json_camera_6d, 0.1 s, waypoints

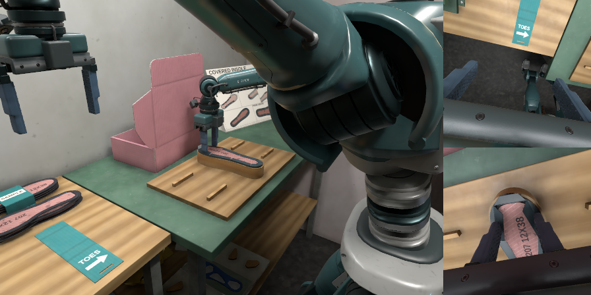R -42 -9 1030, 0 92 40, 56 -33 76, 48. L -259 -52 469, -1 91 40, 56 -33 76, 110. Base. Camera 483, 1 -91 -40
{"right": {"position": [-0.042, -0.009, 1.030], "rotation": [-0.825, -0.230, 0.516, 0.565, -0.329, 0.757], "gripper": 0.048}, "left": {"position": [-0.259, -0.052, 0.469], "rotation": [-0.826, -0.236, 0.512, 0.564, -0.328, 0.758], "gripper": 0.110}, "base": [0.000, 0.000, 0.000]}

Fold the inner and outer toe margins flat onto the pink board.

{"right": {"position": [-0.042, -0.002, 1.033], "rotation": [-0.823, -0.236, 0.517, 0.568, -0.328, 0.755], "gripper": 0.048}, "left": {"position": [-0.259, -0.052, 0.469], "rotation": [-0.826, -0.236, 0.512, 0.564, -0.328, 0.758], "gripper": 0.110}, "base": [0.000, 0.000, 0.001]}
